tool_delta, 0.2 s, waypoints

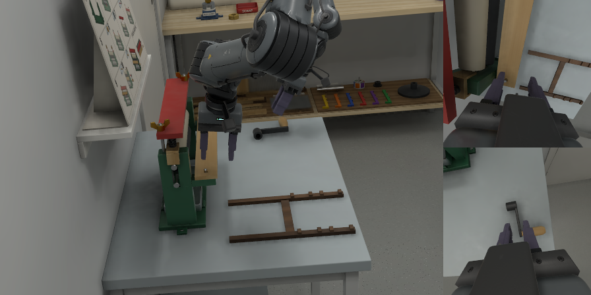R 96 804 1842, -49 87 -3, -5 1 100, 26. L -71 712 1402, -14 98 14, 99 14 2, 52. Base. Camera 1648, -4 45 89, 100 9 0

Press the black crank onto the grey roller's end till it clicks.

R495500502500501500500 L460499494497512499460 B500500500
